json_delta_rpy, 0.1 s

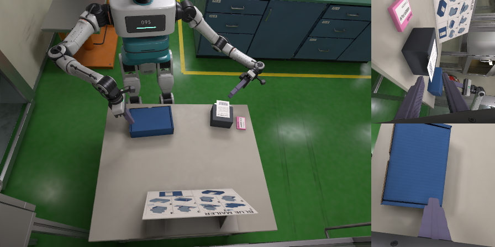R 573 -145 922, 15 25 -96, 99 -8 14, 0. L 466 447 897, 53 -83 -20, 24 -8 97, 39. Base. Camera 1160 -85 1885, -47 19 -86, 22 97 9

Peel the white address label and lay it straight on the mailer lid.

{"left": {"position": {"x": 3.1, "y": -4.5, "z": -0.9}}}
